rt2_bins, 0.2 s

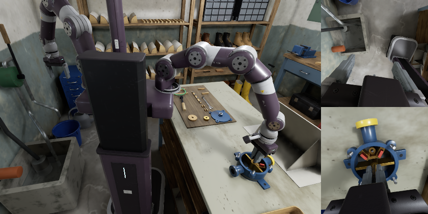R -153 -617 84, 0 0 -100, -92 -38 1, 11. L 237 498 263, 0 0 -100, 0 -100 0, 94. Base. Camera -704 -206 716, 82 6 -56, 8 -100 2

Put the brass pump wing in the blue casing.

0 128 128 128 128 128 128 254 128 128 128 128 128 128 0 128 128 128
